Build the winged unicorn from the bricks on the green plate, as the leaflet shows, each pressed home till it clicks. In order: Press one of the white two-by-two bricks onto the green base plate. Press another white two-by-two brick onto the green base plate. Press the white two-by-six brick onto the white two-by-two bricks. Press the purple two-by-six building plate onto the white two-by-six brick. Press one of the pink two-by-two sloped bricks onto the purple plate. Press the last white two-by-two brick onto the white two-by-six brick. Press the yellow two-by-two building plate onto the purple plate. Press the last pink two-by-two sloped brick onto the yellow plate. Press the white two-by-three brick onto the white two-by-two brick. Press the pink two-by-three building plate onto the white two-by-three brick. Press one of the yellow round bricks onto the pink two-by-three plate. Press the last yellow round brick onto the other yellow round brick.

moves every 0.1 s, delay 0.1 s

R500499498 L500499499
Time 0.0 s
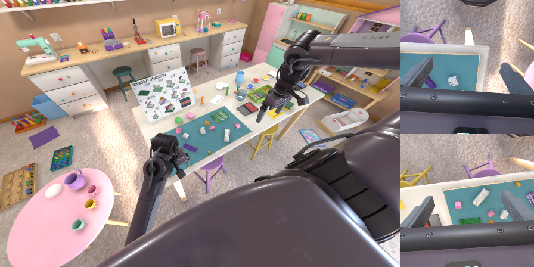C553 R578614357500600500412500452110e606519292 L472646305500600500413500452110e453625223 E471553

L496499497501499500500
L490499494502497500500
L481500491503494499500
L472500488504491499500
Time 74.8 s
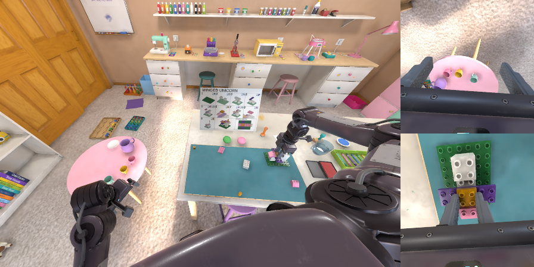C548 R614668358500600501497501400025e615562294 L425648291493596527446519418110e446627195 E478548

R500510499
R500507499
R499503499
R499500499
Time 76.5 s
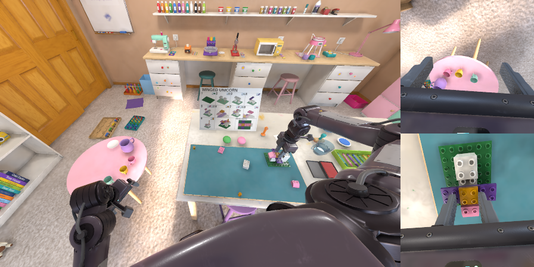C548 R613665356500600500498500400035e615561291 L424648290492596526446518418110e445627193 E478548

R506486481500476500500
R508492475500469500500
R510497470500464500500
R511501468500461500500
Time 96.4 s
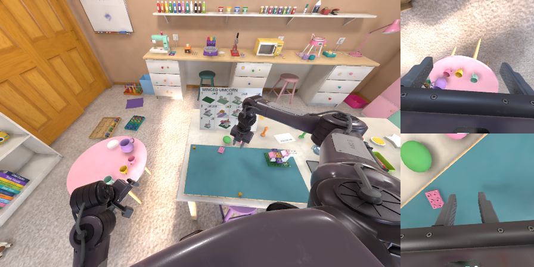C548 R549664369500600499584499446035e591573314 L424648290492596526446518418110e445627193 E478548

R459513505501490500500
R468510504501494501500
R479507503500497501500
R488504501500499500500
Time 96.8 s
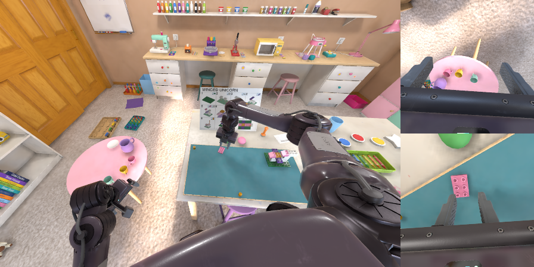C548 R536669371500600500589500455035e582576318 L425648290492596526446518418110e445627193 E478548

R494501500
hold
hold
hold
R500506498
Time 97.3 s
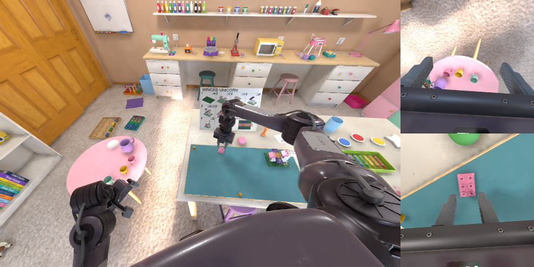C548 R534670371500600500589500455035e579577319 L425648290492596526446518418110e445627193 E478548

R499514497
R499519497
R500520498
R500515499
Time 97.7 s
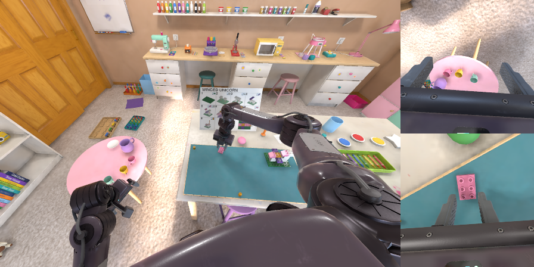C548 R533675371500600500589500455035e578579319 L425648290492596526446518418110e445627193 E478548

R499507499501499500466
R500502498
R500500498500500500500
hold
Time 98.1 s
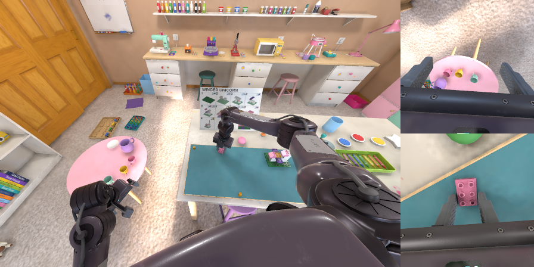C548 R533680371500600500590500456035e576581319 L425648290492596526446518418110e445627193 E478548

hold
hold
R500498499
R500493499
